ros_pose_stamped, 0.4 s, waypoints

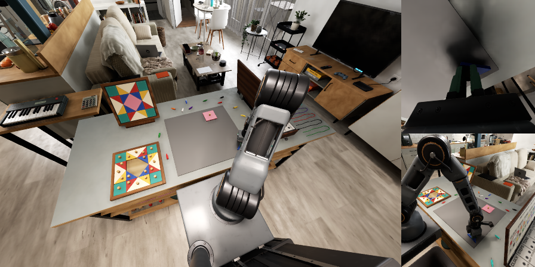R 323 -245 38, 0 0 -100, -50 -87 0, 12. Base. Camera 10 141 736, 55 -20 -81, -34 -94 0
pose: {position: {x: 0.3230, y: -0.2452, z: 0.0384}, orientation: {x: -0.966, y: 0.260, z: -0.002, w: 0.000}}
gripper: {position: 0.0117}
base: {forward: 0.0000, left: 0.0000, turn_left: 0.000}

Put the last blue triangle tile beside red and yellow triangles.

pose: {position: {x: 0.3318, y: -0.1944, z: 0.0778}, orientation: {x: -0.966, y: 0.260, z: -0.001, w: 0.001}}
gripper: {position: 0.0000}
base: {forward: 0.0003, left: 0.0000, turn_left: 0.000}
